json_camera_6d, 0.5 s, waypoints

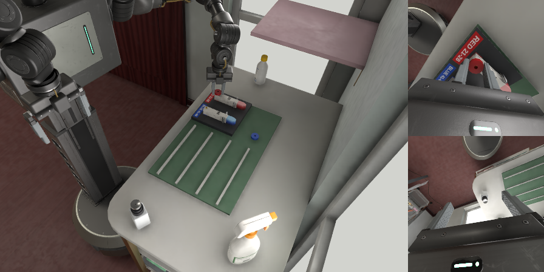R -349 -30 728, -2 64 77, 63 -59 51, 110. L 64 -204 1313, -2 64 77, 100 0 3, 31. Base. Camera 952, 2 -64 -77
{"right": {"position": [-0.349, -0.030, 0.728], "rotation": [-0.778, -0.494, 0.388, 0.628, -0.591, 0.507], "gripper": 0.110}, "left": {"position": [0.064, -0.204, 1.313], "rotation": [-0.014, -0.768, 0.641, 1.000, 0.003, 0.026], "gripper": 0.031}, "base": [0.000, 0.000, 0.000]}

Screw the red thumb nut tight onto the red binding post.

{"right": {"position": [-0.349, -0.030, 0.727], "rotation": [-0.778, -0.494, 0.388, 0.628, -0.591, 0.506], "gripper": 0.110}, "left": {"position": [0.064, -0.204, 1.313], "rotation": [0.459, -0.677, 0.576, 0.888, 0.360, -0.285], "gripper": 0.000}, "base": [-0.001, 0.000, 0.000]}
